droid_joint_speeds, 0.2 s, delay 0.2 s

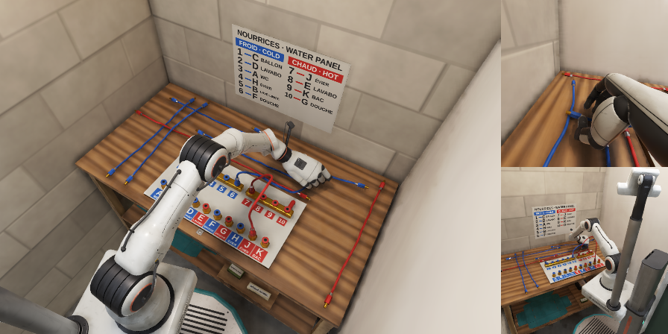R joints 19 62 72 125 -64 -5, 720 -435 25, 34 -37 -86, -49 -85 17, 10, tips 24 44 154, 25 89 156, 9 62 105, -14 57 94, -30 55 84. Torso joints 588. Base. Camera -95 -352 1124, 58 14 -80, 24 -97 0

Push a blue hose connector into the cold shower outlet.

[0.00, 0.08, -0.09, 0.01, -0.01, -0.02, 0.93, 0.000, 0.000, 0.000, 0.000, 0.000, 0.000, 0.000, 0.000, 0.000, 0.000, 0.000, 0.000, 0.000, 0.000, 0.000, 0.000, 0.000, 0.000, 0.00]
